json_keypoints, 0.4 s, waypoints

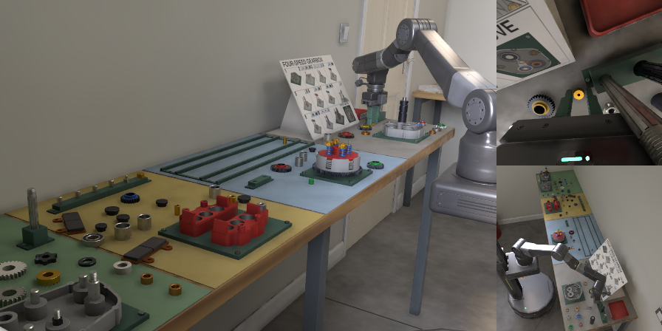R 572 -535 867, 0 -1 -100, -26 -96 0, 26. Base. Camera -149 1552 1283, 51 -82 -27, -84 -53 3
{"arm": {"points": [571.2, -534.5, 986.7, 577.6, -513.3, 866.6, 565.6, -557.2, 866.8]}, "base": [0.0, 0.0, 0.000]}

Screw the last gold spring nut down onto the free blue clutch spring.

{"arm": {"points": [571.2, -534.6, 1001.6, 574.1, -525.0, 881.6, 568.8, -544.3, 881.6]}, "base": [0.0, -0.1, 0.000]}
